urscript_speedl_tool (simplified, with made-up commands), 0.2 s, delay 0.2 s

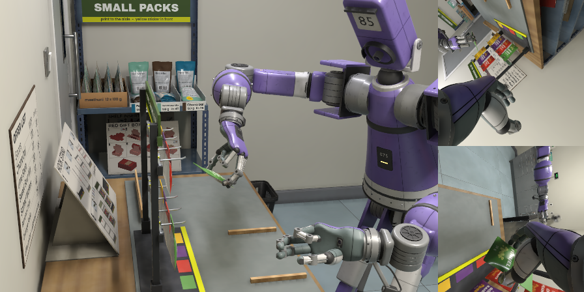R 9 524 1354, -56 78 -28, 61 16 -78, 64, tips 15 7 125, 24 86 125, 7 86 125, -10 40 63. L 145 505 906, -81 -11 -57, 58 -11 -81, 40, tips 15 -19 125, 24 -74 125, 7 -74 125, -10 -40 66. Base. Camera 757, 1 31 95, 100 -2 0

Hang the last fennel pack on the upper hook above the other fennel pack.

right: speedl(in_tool([-0.076, 0.089, -0.018, 0.17, -0.16, 0.31]), a=5)
right: rq_move(94)
right: set_thumb([0.000, 0.000, 0.000])
right: set_index([0.000, 0.000, 0.000])
right: set_middle([0.000, 0.000, 0.000])
right: set_ring([0.000, 0.000, 0.000])
left: speedl(in_tool([0.000, 0.000, 0.000, 0.00, 0.00, 0.00]), a=5)
left: rq_move(148)
left: set_thumb([0.000, 0.000, 0.000])
left: set_index([0.000, 0.000, 0.000])
left: set_middle([0.000, 0.000, 0.000])
left: set_ring([0.000, 0.000, 0.000])
set_base([0.000, 0.000, 0.00])
